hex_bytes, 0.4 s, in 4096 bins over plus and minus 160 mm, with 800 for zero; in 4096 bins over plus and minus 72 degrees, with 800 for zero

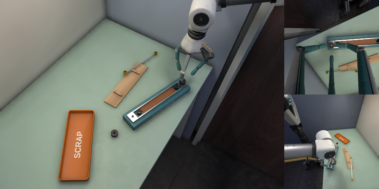R 210 775 656, 0 100 0, -100 0 -9, 48, tips 0 -30 200, 27 16 200, -26 15 200. Base. Camera 881, 4 82 58, 100 -5 0

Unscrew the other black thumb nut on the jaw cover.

7F87FBA1B800800800B91800800800800800800800800800800800800
